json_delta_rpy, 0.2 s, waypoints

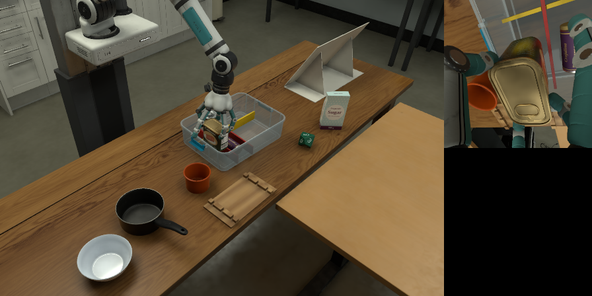R 644 54 146, -1 -21 -98, 96 27 -6, 88, tips 0 -50 146, 89 -29 145, 29 41 147, -31 45 146, -90 -29 145. Base. Camera 1452 -767 1011, -52 56 -64, 73 69 1

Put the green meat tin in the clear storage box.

{"arm": {"position": {"x": -0.4, "y": 1.0, "z": -36.5}, "rotation": {"roll": 0.3, "pitch": -0.3, "yaw": 0.0}, "grip": 0.46, "thumb": {"thumb_x": 0.0, "thumb_y": 16.0, "thumb_z": -3.9}, "index": {"index_x": 0.4, "index_y": 0.0, "index_z": -0.2}, "middle": {"middle_x": -25.2, "middle_y": -13.0, "middle_z": -8.0}, "ring": {"ring_x": 26.7, "ring_y": -16.3, "ring_z": -8.0}, "little": {"little_x": -0.6, "little_y": -0.4, "little_z": -0.3}}, "base": {"forward": 0.0, "left": -0.1, "turn_left": 0.0}}
